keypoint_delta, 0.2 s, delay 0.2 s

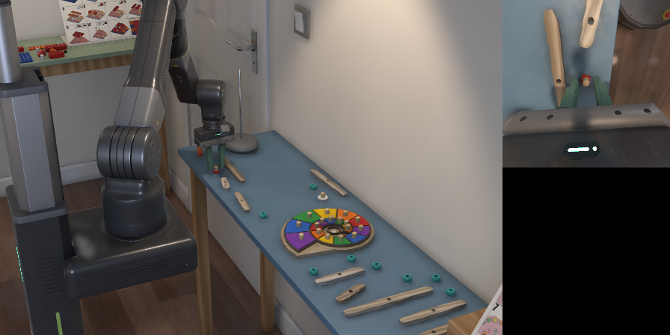R -120 954 1987, 0 100 0, -88 0 -48, 26. Base. Camera 981, -1 44 90, 100 2 0

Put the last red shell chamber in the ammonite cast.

R500503500477499488523499512 B500500500
